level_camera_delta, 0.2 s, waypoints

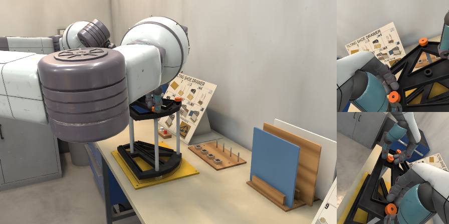R -46 266 939, 1 100 0, -27 0 96, 27, tips 21 34 153, 34 82 155, 9 82 154. L -154 267 1090, 1 100 -2, -68 -1 -73, 28, tips 21 -34 153, 34 -82 155, 9 -82 154. Base. Camera 547, 0 30 96, 100 1 0

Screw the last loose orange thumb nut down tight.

R500502500499468501499t500501500i500498500m500500500 L501501500502468502497t500498500i500503500m500501501 B500500500
